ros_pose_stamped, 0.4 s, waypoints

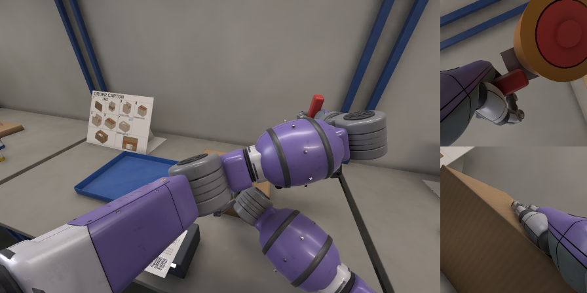R 587 178 66, 38 24 -89, 77 46 45, 30, tips 55 104 74, 27 144 96, 5 154 100, -18 146 97. L 674 35 303, 42 87 -26, -88 46 10, 0, tips 17 -35 125, 20 -37 102, 5 -37 67, -9 -33 63. Base. Head 23 32. Camera 166 35 519, 78 33 -53, 39 -92 0
right_pose: {position: {x: 0.5875, y: 0.1776, z: 0.0658}, orientation: {x: 0.480, y: 0.846, z: 0.205, w: 0.108}}
right_gripper: {position: 0.0301}
right_thumb: {thumb_x: 0.0550, thumb_y: 0.1038, thumb_z: 0.0744}
right_index: {index_x: 0.0268, index_y: 0.1438, index_z: 0.0962}
right_middle: {middle_x: 0.0045, middle_y: 0.1540, middle_z: 0.1003}
right_ring: {ring_x: -0.0178, ring_y: 0.1456, ring_z: 0.0965}
left_pose: {position: {x: 0.6738, y: 0.0349, z: 0.3030}, orientation: {x: -0.387, y: 0.693, z: 0.347, w: 0.499}}
left_gripper: {position: 0.0000}
left_thumb: {thumb_x: 0.0170, thumb_y: -0.0348, thumb_z: 0.1249}
left_index: {index_x: 0.0197, index_y: -0.0373, index_z: 0.1024}
left_middle: {middle_x: 0.0055, middle_y: -0.0370, middle_z: 0.0672}
left_ring: {ring_x: -0.0092, ring_y: -0.0332, ring_z: 0.0627}
base: {forward: 0.0000, left: 0.0000, turn_left: 0.000}
head: {pan: 0.405, tilt: 0.560}

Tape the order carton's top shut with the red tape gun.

right_pose: {position: {x: 0.5880, y: 0.1750, z: 0.0541}, orientation: {x: 0.484, y: 0.848, z: 0.189, w: 0.106}}
right_gripper: {position: 0.0272}
right_thumb: {thumb_x: 0.0564, thumb_y: 0.1027, thumb_z: 0.0758}
right_index: {index_x: 0.0259, index_y: 0.1393, index_z: 0.1014}
right_middle: {middle_x: 0.0046, middle_y: 0.1504, middle_z: 0.1050}
right_ring: {ring_x: -0.0178, ring_y: 0.1405, ring_z: 0.1013}
left_pose: {position: {x: 0.6785, y: 0.0507, z: 0.2734}, orientation: {x: -0.364, y: 0.694, z: 0.364, w: 0.504}}
left_thumb: {thumb_x: 0.0176, thumb_y: -0.0537, thumb_z: 0.1191}
left_index: {index_x: 0.0185, index_y: -0.0292, index_z: 0.0956}
left_middle: {middle_x: 0.0053, middle_y: -0.0402, middle_z: 0.0622}
left_ring: {ring_x: -0.0092, ring_y: -0.0336, ring_z: 0.0617}
base: {forward: -0.0001, left: 0.0001, turn_left: 0.000}
head: {pan: 0.403, tilt: 0.557}
